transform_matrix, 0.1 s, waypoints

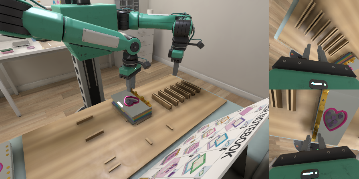R 515 -7 74, 1 0 -100, 37 -93 0, 24. L 592 221 121, 1 0 -100, 51 -86 1, 24. Base. Camera 996 -348 449, -67 50 -55, 60 80 0
right matrix: 0.930 0.369 0.007 0.515 0.369 -0.930 -0.001 -0.007 0.006 0.004 -1.000 0.074; gripper: 0.024
left matrix: 0.859 0.511 0.008 0.592 0.511 -0.859 -0.003 0.221 0.005 0.006 -1.000 0.121; gripper: 0.024
base: 0.000 0.000 0.000

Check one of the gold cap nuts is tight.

right matrix: 0.933 0.359 0.006 0.515 0.359 -0.933 0.000 -0.007 0.006 0.002 -1.000 0.074; gripper: 0.000
left matrix: 0.861 0.509 0.000 0.592 0.509 -0.861 -0.005 0.221 -0.002 0.004 -1.000 0.121
base: 0.000 0.000 0.001
